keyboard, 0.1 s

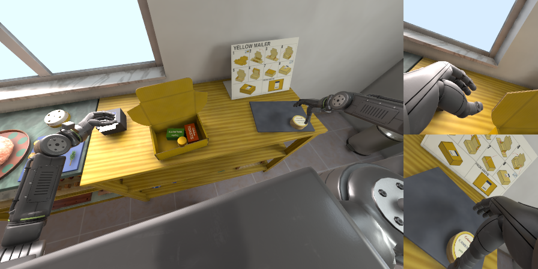R 498 523 448, 0 100 -1, -8 1 100, 81, tips 12 -17 100, 17 96 101, 3 96 102, -10 96 98, -23 91 83. L -373 444 354, 75 47 46, 52 0 -85, 22, tips 13 -22 105, 18 -57 105, 3 -57 105, -11 -57 102, -23 -59 92. Base. Head -17 58. Camera 633, 0 85 53, 100 0 0

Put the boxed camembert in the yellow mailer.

R> d10 f9 w1
